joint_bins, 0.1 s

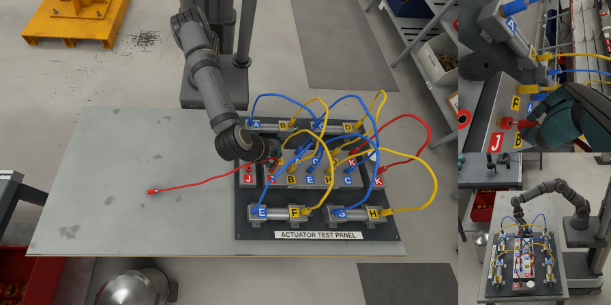R joints 7 39 31 71 28 76 -141, 503 235 919, 31 39 -87, -79 62 0, 3, tips 12 28 104, 13 50 105, 6 37 53. Torso joints 430. Base. Camera 753 80 1482, -45 4 -89, -2 100 5

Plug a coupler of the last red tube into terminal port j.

127 128 127 129 127 127 129 0 128 128 128 128 128 128 128 128 128 128 128 128 128
